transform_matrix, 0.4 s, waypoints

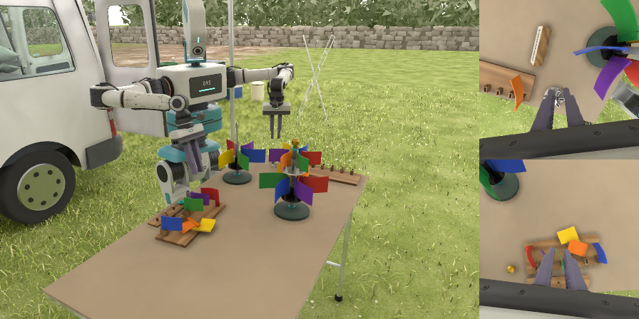R 487 -349 998, 29 2 -96, 8 -100 0, 20. L 426 195 989, -7 10 -99, -74 -67 -1, 20. Base. Camera 1439 -1085 1527, -65 66 -38, 71 70 -1
right matrix: 0.952 0.082 0.294 0.487 0.078 -0.997 0.024 -0.349 0.295 0.000 -0.956 0.998; gripper: 0.020
left matrix: 0.664 -0.744 -0.073 0.426 -0.738 -0.668 0.096 0.195 -0.120 -0.010 -0.993 0.989; gripper: 0.020
base: 0.000 0.000 0.000

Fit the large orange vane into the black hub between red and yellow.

left matrix: 0.920 -0.386 -0.065 0.438 -0.377 -0.919 0.112 0.226 -0.103 -0.078 -0.992 0.985
